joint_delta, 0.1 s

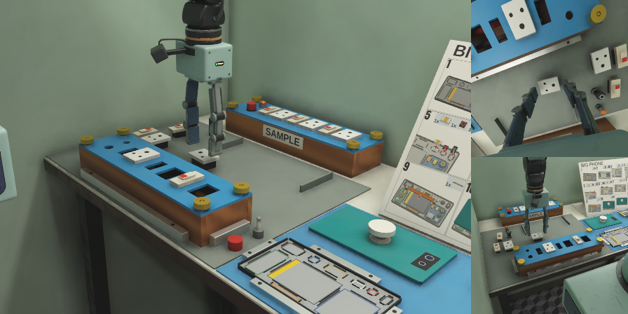R joints -18 43 -11 104 13 34 4, 512 83 858, 0 0 -100, 8 100 0, 62. Torso joints 393. Base. Camera -69 -619 1200, 64 67 -38, 73 -68 2

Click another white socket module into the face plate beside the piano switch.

R501502501500500498499500 B500500500
